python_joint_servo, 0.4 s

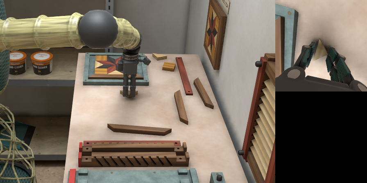R joints 108 32 57 111 98 63 -99, 673 -70 32, 0 0 -100, -14 -99 0, 44. Torso joints 585. Base. Camera 407 -1704 1005, 16 85 -51, 99 -16 4
arm.servo_j([1.892, 0.555, 0.987, 1.934, 1.702, 1.099, -1.732])
arm.gripper.move(0.044)
torso.move(0.585)
base.move(0.000, 0.000, 0.000)

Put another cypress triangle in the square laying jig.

arm.servo_j([1.890, 0.555, 0.986, 1.935, 1.700, 1.098, -1.731])
arm.gripper.move(0.029)
